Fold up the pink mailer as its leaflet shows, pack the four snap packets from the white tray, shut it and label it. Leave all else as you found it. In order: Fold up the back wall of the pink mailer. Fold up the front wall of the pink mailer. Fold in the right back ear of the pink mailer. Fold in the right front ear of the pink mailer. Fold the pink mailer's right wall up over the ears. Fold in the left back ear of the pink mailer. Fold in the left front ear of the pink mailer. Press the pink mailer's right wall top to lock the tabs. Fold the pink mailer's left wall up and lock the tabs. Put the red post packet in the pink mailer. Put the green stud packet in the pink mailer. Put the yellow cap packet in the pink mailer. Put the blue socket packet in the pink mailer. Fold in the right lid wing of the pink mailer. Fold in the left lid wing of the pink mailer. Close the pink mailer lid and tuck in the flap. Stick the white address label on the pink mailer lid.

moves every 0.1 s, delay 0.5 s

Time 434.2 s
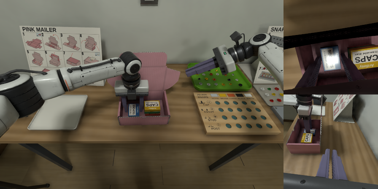C549 R551599370419558511514501599008e599559287 L490629342500600500600500502059e428553301 E500549

R498500500 L489530497
R487503501499500500500 L499521500500500501500
R474506501 L500507501501500501466
R466507499499500500500 L500501500
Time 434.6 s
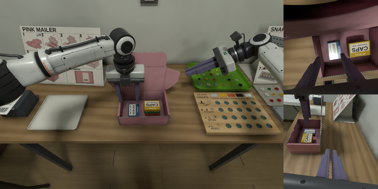C548 R551599370419557511514501599008e598559288 L481614340500600501600500502059e415548299 E500549

R469507498 L500502500500500500500
R482504499 L500504500
L500506500
R500500500 L500507500
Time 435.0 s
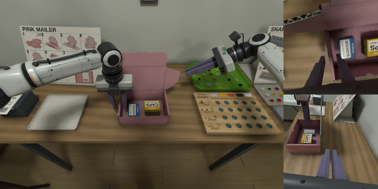C549 R547600370419558510514502599008e597561288 L475623339500600500600500502024e413552297 E500549

hold
hold
hold
hold
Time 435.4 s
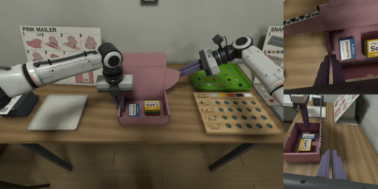C548 R537602370419558510514502599008e595564288 L476623339500600500600500502008e413552298 E500549

R500501501
R500501502
R500501502
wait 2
R503500493500495500522
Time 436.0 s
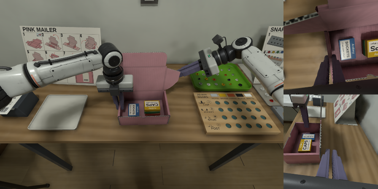C548 R537602370419558510514502599008e596564288 L476623340500600500600500502008e413552298 E500549

R504500486500490500540
R499500484500489500540
R491500485500491500540e498497502
R482500485500495500526e504504496
R474500485e507510492
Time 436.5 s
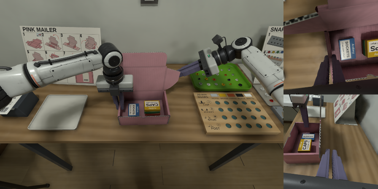C548 R537602369419558509513502599008e595563288 L476623340500600500600500502008e413552298 E500549

R470501488499499501491e503509494
R469500493499500501475e497508498
R469500498e491506502
R470500503500500501460e487502506
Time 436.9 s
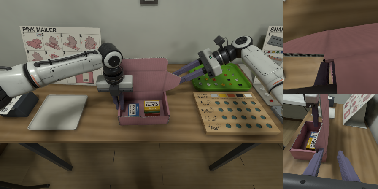C548 R536602363419558499499502600058e595563288 L475624339500600500600500501009e413552297 E500549

R476501509500500500460
R483501513500500500460
R490501509500500500490
R497501504500501500482
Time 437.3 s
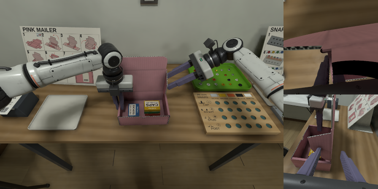C548 R524602358418558497498502600058e594567287 L475624340500600500600500501009e413552298 E500549

hold
R501501503
hold
R501501504501502500515
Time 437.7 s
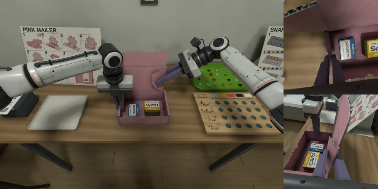C548 R514602361418557497497502600018e587565291 L476624340500600500600500502008e413552298 E500549

hold
hold
R501501503
R502501500500501500516
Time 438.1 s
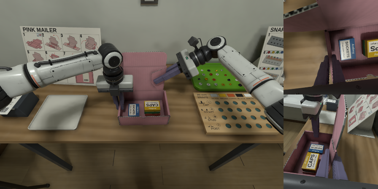C548 R514602361418558496497503600009e587565291 L476624340500600501600500502008e413552298 E500549

R509501496
R517500492500500500513 L500506499499500500525
R528498492 L500503499
R535497494 L500500499
R534499491500500500500 L500499499
